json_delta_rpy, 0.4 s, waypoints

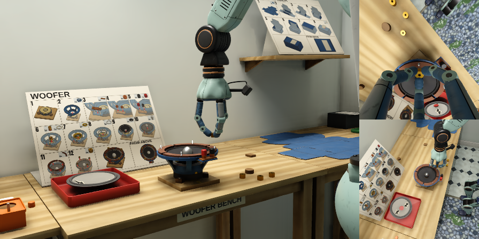R 415 93 147, 0 0 -100, -21 98 0, 11, tips 0 -12 146, 12 7 146, -13 7 146. Base. Camera -349 746 321, 81 -57 -14, -58 -82 -3

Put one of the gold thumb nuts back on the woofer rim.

{"arm": {"position": {"x": 0.8, "y": -1.5, "z": -20.5}, "rotation": {"roll": 0.1, "pitch": -0.1, "yaw": 0.0}, "grip": 0.00, "thumb": {"thumb_x": 0.0, "thumb_y": 8.4, "thumb_z": -4.2}, "index": {"index_x": -10.0, "index_y": -5.3, "index_z": -5.1}, "middle": {"middle_x": 10.8, "middle_y": -6.3, "middle_z": -6.2}}, "base": {"forward": -0.1, "left": -0.2, "turn_left": 0.0}}
